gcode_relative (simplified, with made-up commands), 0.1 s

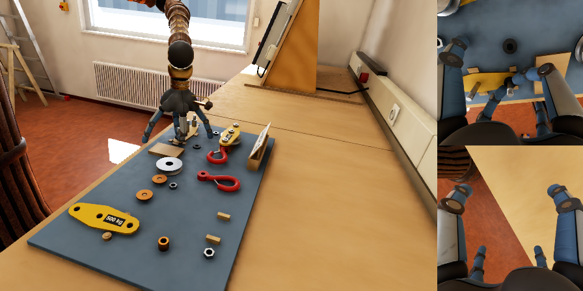R 353 -670 1252, 1 -1 -100, 17 -99 1, 195, tips 0 -110 179, 109 0 179, 0 109 179, -109 0 179. L 539 220 990, -1 0 -100, 46 -89 -1, 20, tips 0 20 163, 116 0 177, 1 -20 163, -116 0 177. Base. Camera 771 -603 1416, -9 88 -47, 99 15 8

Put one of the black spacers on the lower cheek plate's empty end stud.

T2 G91 G1 X-0.3 Y-0.3 Z-2.1 A0.0 B0.0 C0.0 S5.5
